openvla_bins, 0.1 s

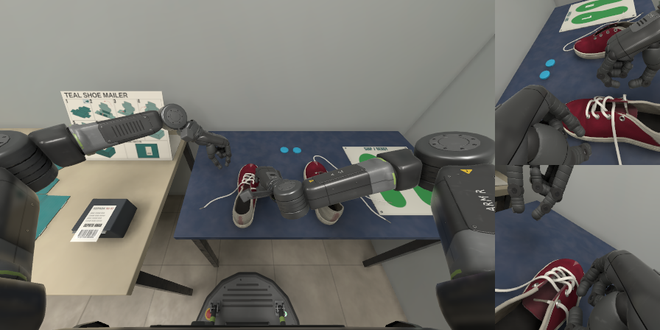R 35 75 599, -22 46 86, -9 -89 45, 6, tips 17 32 106, 18 62 108, 6 44 74, -10 40 66, -21 39 60. L -87 -2 591, 14 83 54, -88 35 -31, 2, tips 15 -35 125, 16 -59 126, 7 -43 74, -10 -40 66, -22 -39 59. Base. Head 0 46. Camera 602, 0 -66 -76

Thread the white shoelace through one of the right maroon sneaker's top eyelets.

133 124 126 126 122 117 16 128 128 128 128 128 128 128 128 128 128 128 128 128 128 128 128 128 128 128 128 128 5 128 128 128 128 128 128 128 128 128 128 128 128 128 128 128 128 128 128 128 128
